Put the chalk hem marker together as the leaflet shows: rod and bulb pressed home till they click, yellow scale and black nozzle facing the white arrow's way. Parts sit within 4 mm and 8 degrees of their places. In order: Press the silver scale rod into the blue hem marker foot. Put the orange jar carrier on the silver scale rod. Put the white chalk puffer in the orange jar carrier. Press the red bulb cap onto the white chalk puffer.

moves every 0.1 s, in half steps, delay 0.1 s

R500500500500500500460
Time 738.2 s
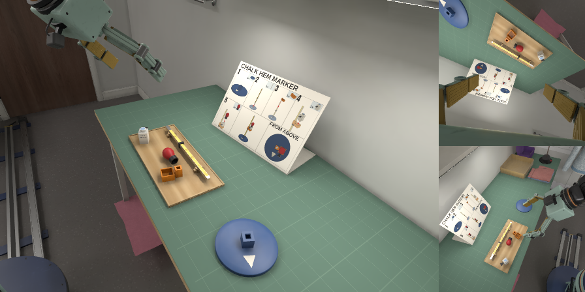C536 R449568421542577548419509557176e365396368

R503508505500498500460
R508520512499496503460
R516542525499490506500
R525564539497478507500
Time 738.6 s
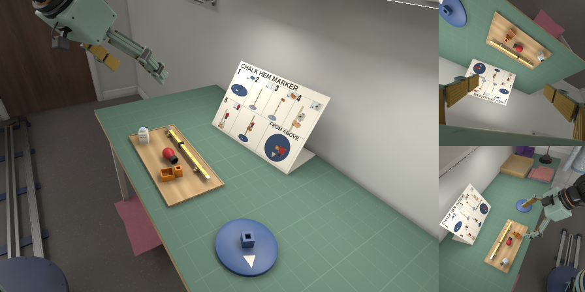C536 R451573424539578549416507554176e372399370

R531576544497470507500
R531578544499466506460
R528572544500464504460
R528572544500462504460
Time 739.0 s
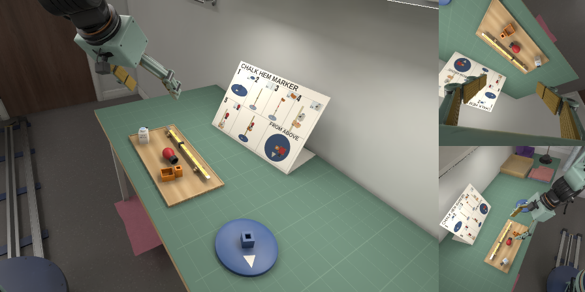C536 R458589434522581555405505531129e397411376

R527570542499462503460
R526570540499462503460
R526568540498464501460
R528566539499464498460
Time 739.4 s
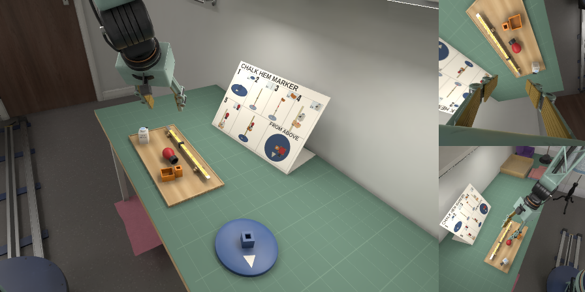C536 R463605443502582557400502501071e417427383

R525562539499464498463
R526562536496464498500
R521562536495464496500
R517562537495464496500
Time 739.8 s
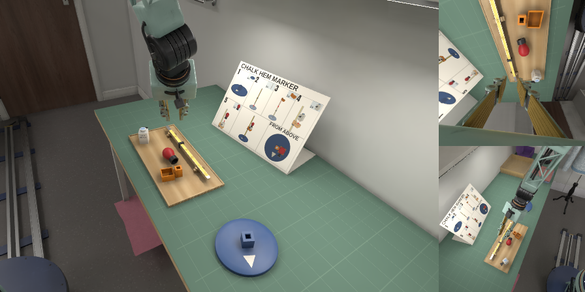C536 R469619451487584553404502472034e430442391

R511566536493466497500
R503568538493468497500
R497564535494476499500
R491552527497486499500
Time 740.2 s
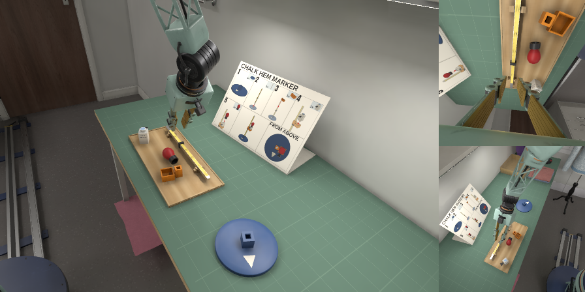C536 R470634459474586544414500449034e439457402

R492534517
R495518510501500497500
R498506504
hold
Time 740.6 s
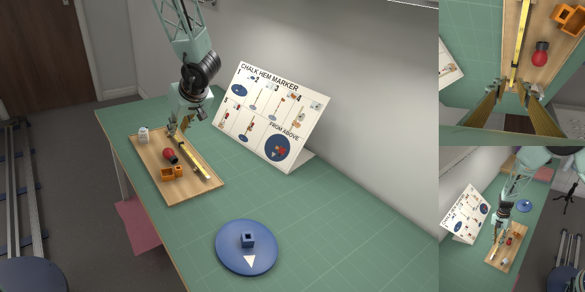C536 R468639462473586543415500447034e440461406

R500500500
hold
hold
R496512505
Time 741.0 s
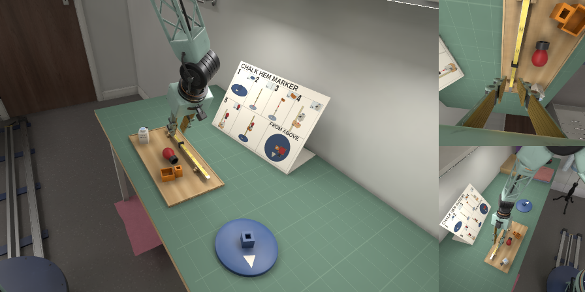C536 R468639462474586543415500447034e440461406

R488530515
R484542520
R485544521
R490536518
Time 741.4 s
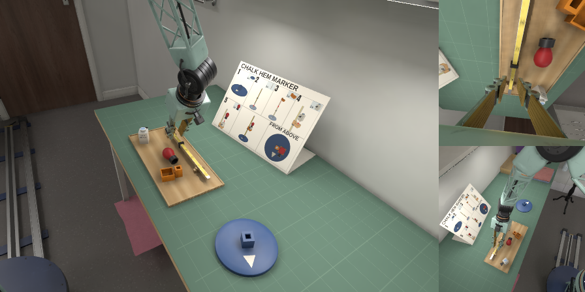C536 R465647466473586543415500447034e442467410

R493528514
R494514506
hold
hold
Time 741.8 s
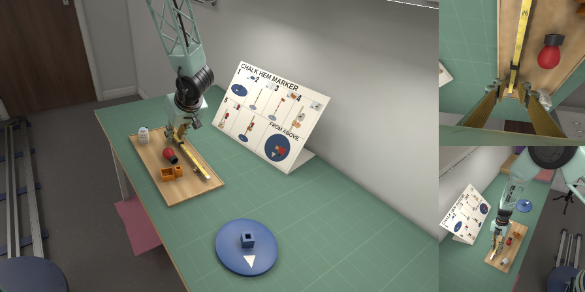C536 R464651468474586543415500447034e443470412

R500498500500500500466
hold
hold
hold
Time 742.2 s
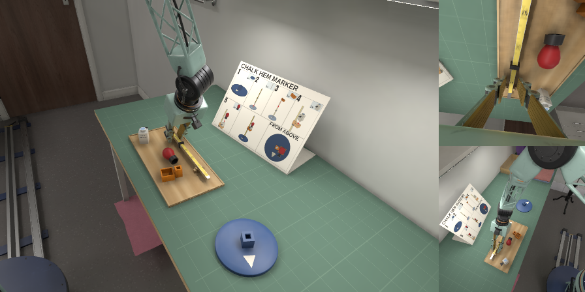C536 R464651468474586543415500447024e443469412

hold
hold
hold
hold
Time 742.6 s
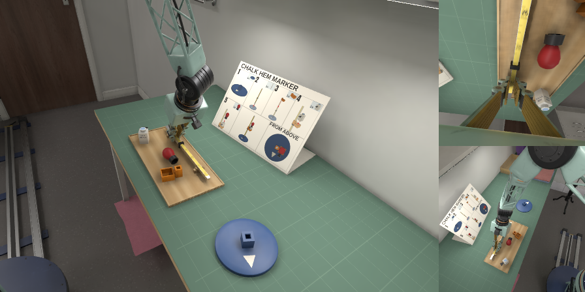C536 R464651468474586543415500447011e443469412

R502488499
R502474499
R500460500
R499456503
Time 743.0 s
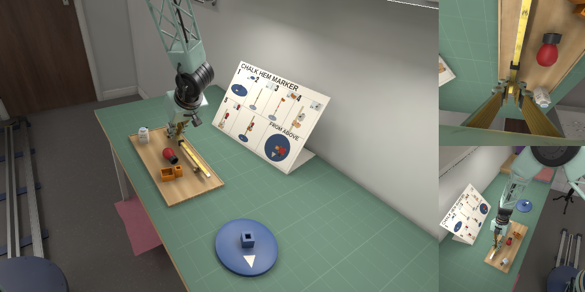C536 R464646468474586543415501447011e441465411

R498462501498500501500
R500474500
R500486500
hold
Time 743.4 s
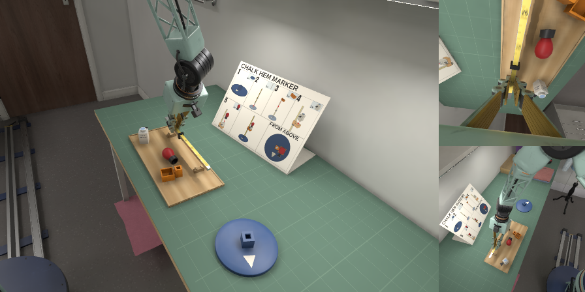C536 R464639468474587543415500447011e438461410

hold
hold
hold
hold
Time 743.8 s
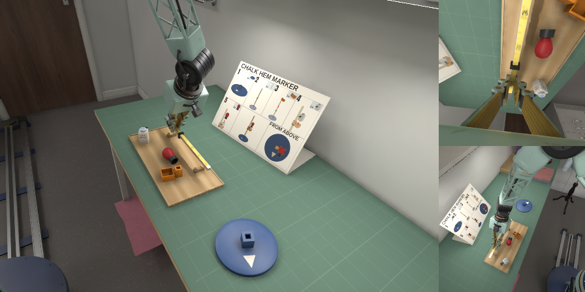C536 R464640468474586543415500447011e438461410

R505490492
R510482479501498497500
R523478452502492492500
R537482431505484485500
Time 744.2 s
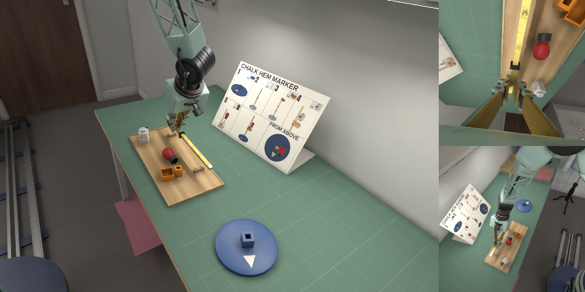C536 R467637463475587543416503445011e438458406

R539484427507478481500
R535488437506476477500
R530488447505476475500
R525488450504474473500
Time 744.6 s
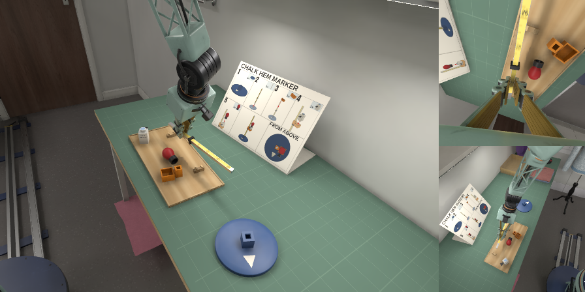C536 R475633448482587545429520432011e439454394

R525490453504474473500
R526490452507474474500
R526490452507474474500
R526490452508476476500
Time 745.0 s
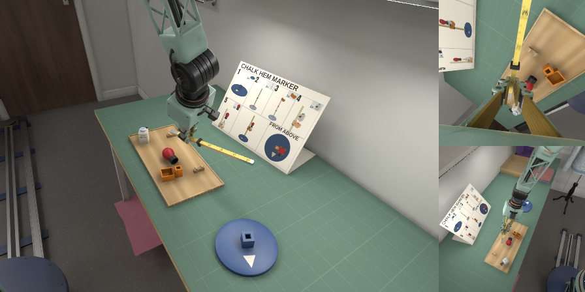C536 R481631438490588547451537421011e439451385

R525490453508476476500
R525490453507474474500
R526488452507474474500
R526490452507476474500
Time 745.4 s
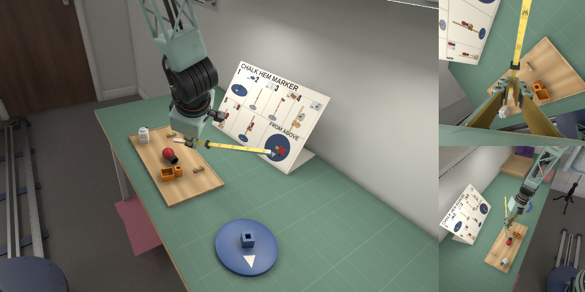C536 R486629427497586552475550417011e440449375

R526490452508476476500
R525490453508474476500
R525490453507474474500
R526490452507474474500
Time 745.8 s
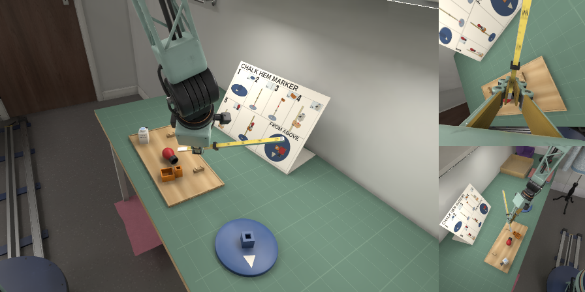C536 R492627417502582557502557418011e442449365

R525490450508476476500
R525490453510476475500
R526490452510474475500
R526490452510474475500
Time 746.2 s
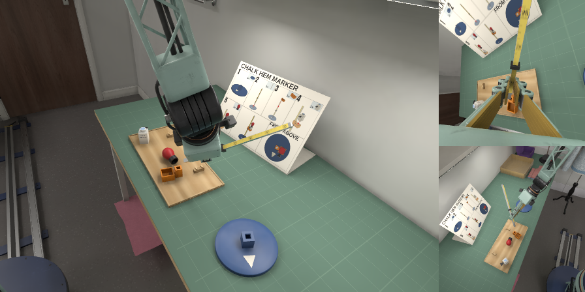C536 R498624406506577563530559425011e444452353

R526488452510474475500
R525488453510476475500
R525490453508476476500
R525492453509474473500
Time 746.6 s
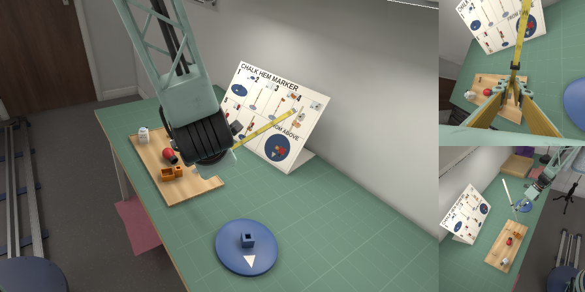C536 R503622396507572569555556437011e446455342

R526490452509474473500
R526490452510476475500
R525490453510476475500
R526490452510474475500
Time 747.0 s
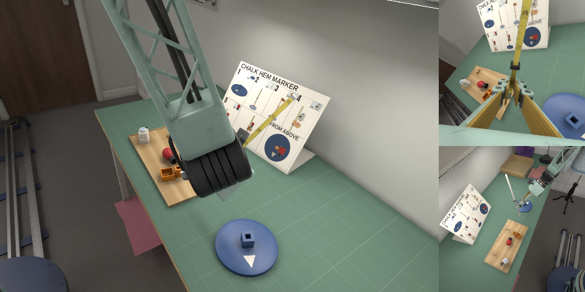C536 R509620385506566575576546454011e448461331

R526490452510476475500
R525492453510476475500
R525490453510474475500
R525490453510474475500
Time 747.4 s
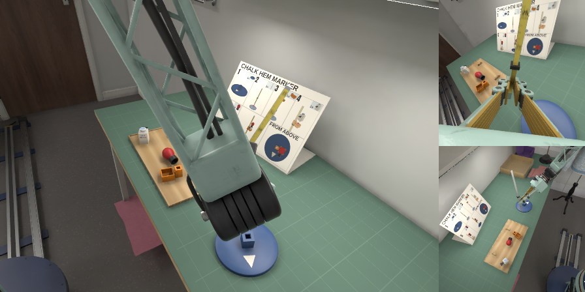C536 R515617375502560580591532474011e451468322

R525490453510476475500
R525490453510476475500
R527490449510476475500
R531492444510476475500
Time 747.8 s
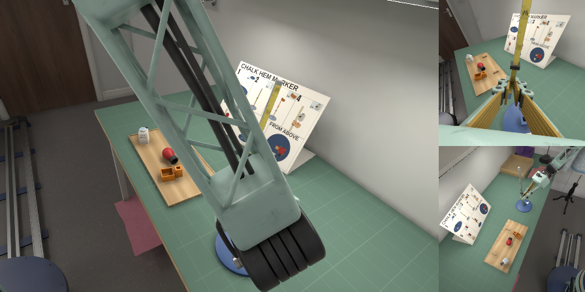C536 R520615364496555584599514495011e453476314

R534504438509478477500
R535522437507482481500
R524538456507490488500
R511544481504498495500
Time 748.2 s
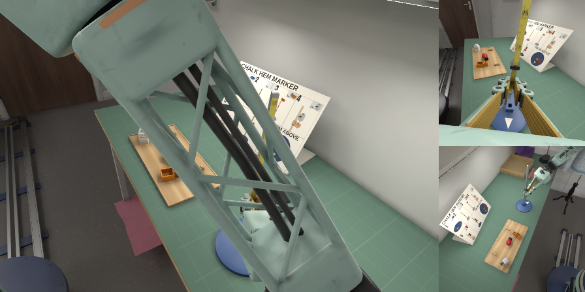C536 R527618351490551585599501511011e457490306

R504534495501502497500
R500518500
hold
hold
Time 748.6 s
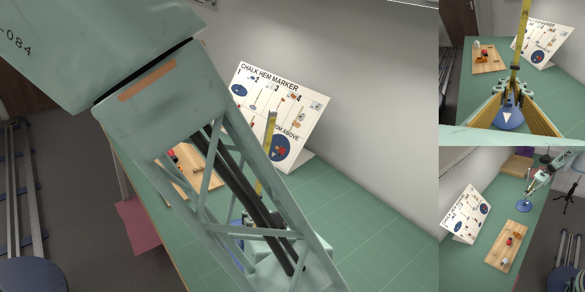C536 R527623351492550586600500510011e459494305

hold
hold
hold
R502504499
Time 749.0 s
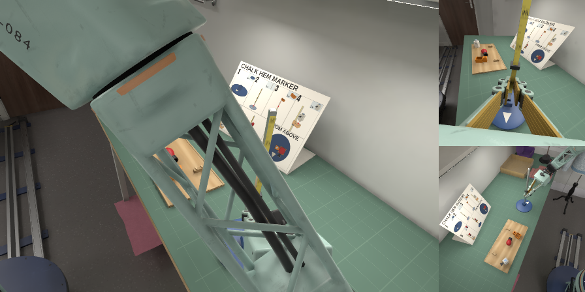C536 R527623351491551586600500510011e459494305

R503508501
R501512502503498501500
R500512500
R500510500
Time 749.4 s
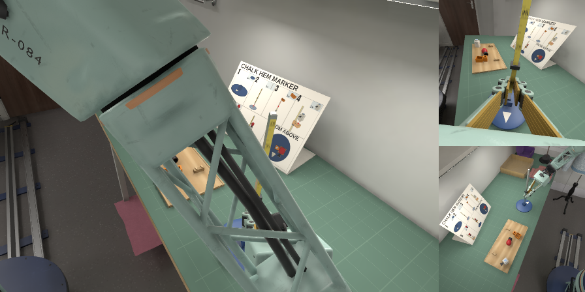C536 R528626351490550586599500511011e460497305

R500510500
R500512500499502498500
R500512500
R500500500500500500500
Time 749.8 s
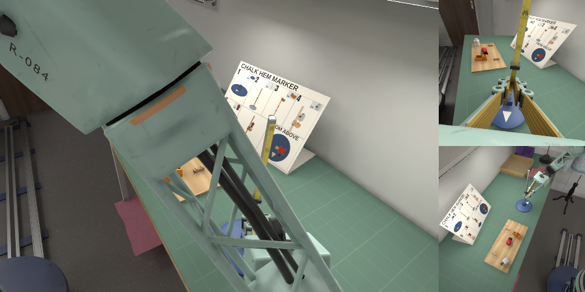C536 R528628351491550586599500510011e460498304

hold
R500494500
hold
hold
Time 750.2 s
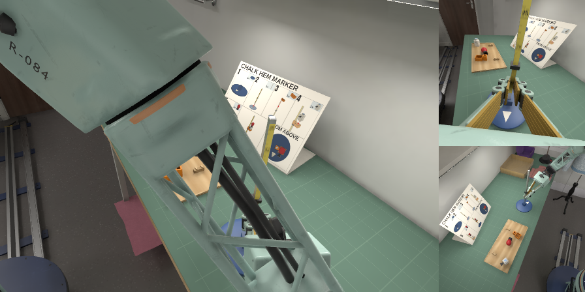C536 R528627351491550586599500511011e460498304

hold
R499502498
R499502498497502499500
R499506498
R499510498
R500516500
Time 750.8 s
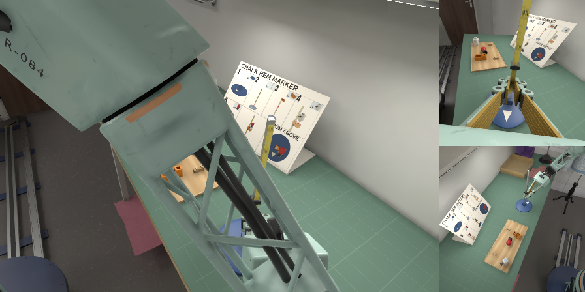C536 R527628351492551586600500510011e460498304

R500516500
R500516500
R499516498
R501518497
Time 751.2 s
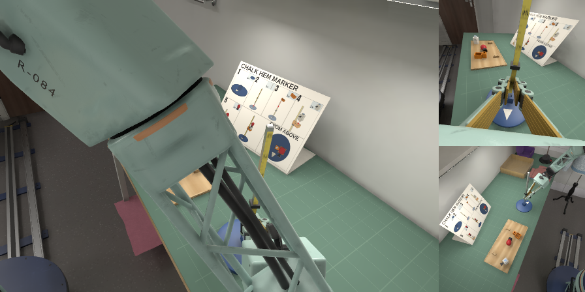C536 R527632351492551586600500510011e461501304

R502520499
R502518499
R500514500
R500518500
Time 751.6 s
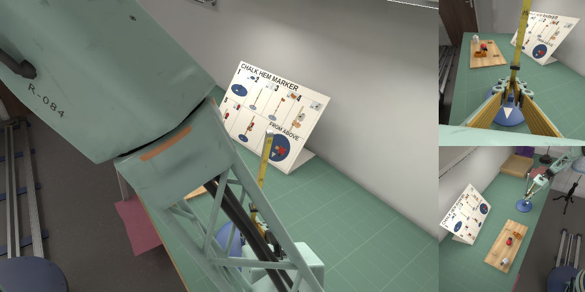C536 R528634351491550586599500510011e461503303

R500518500
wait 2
R500512500
R500506500
R500502500
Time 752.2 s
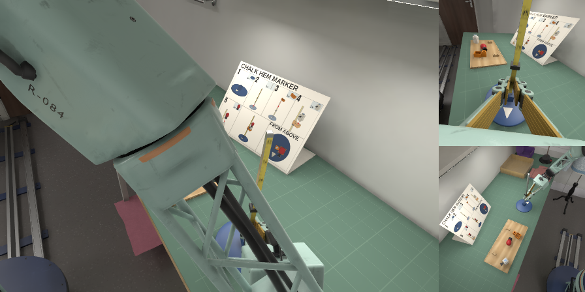C536 R528634351491550586600500510011e461503303

R500498500
hold
hold
R501498497498500501527
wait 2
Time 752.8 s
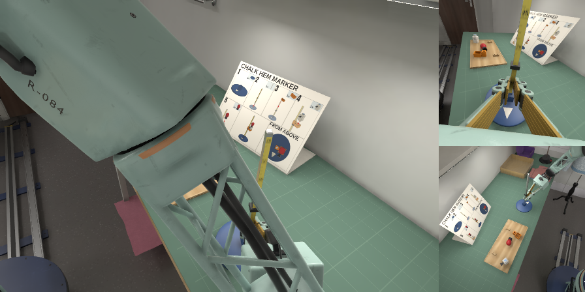C536 R528634351491550586600500510011e461503304

hold
hold
hold
R500498493
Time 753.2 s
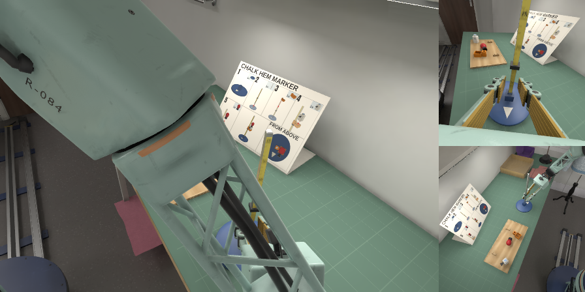C536 R528634351492551586600500510038e461502304

R500494478
R496486457501502502500
R486474438499508506500
R469472444497516514540
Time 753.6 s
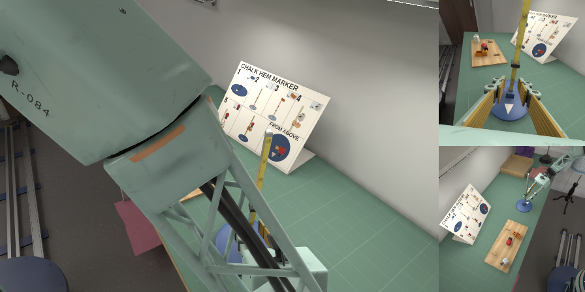C536 R527632344492551586600501508038e458500298

R452476477497522521540
R447486503495524525540
R450488511493524526540
R455488512494526528540
